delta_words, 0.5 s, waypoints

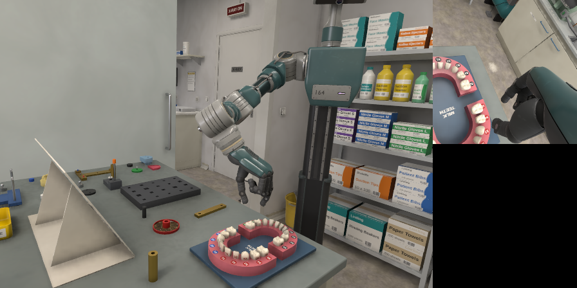R 105 273 636, 0 100 -1, 97 0 -23, 16, tips 15 25 124, 15 69 126, 6 43 74, -10 40 66, -21 39 59. Base. Camera 459, 1 21 98, 100 -4 0

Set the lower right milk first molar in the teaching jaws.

done
